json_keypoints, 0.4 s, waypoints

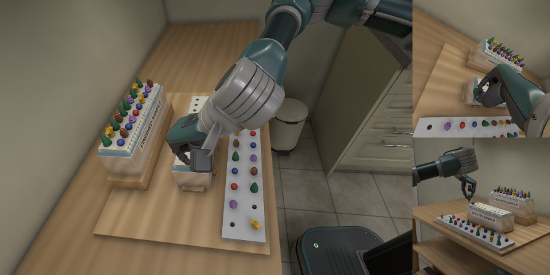R 613 -106 154, 1 0 -100, 89 -45 1, 5, tips 15 31 124, 16 58 125, 6 45 63, -10 41 57, -22 41 52. Camera 549 146 518, 7 -66 -75, -100 1 -10
{"arm": {"points": [611.6, -105.7, 274.3, 601.7, -100.6, 154.1, 624.1, -112.0, 154.4], "thumb": [15.4, 31.4, 124.1], "index": [15.8, 58.2, 125.2], "middle": [6.5, 44.8, 63.2], "ring": [-10.0, 41.2, 56.9], "little": [-21.6, 41.0, 51.6]}}

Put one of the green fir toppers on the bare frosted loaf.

{"arm": {"points": [644.6, -145.6, 272.3, 637.1, -141.4, 152.2, 654.8, -150.8, 152.4], "thumb": [16.1, 42.1, 121.1], "index": [17.7, 48.2, 122.5], "middle": [6.4, 45.0, 63.1], "ring": [-10.4, 41.5, 56.6], "little": [-21.6, 42.0, 50.6]}}
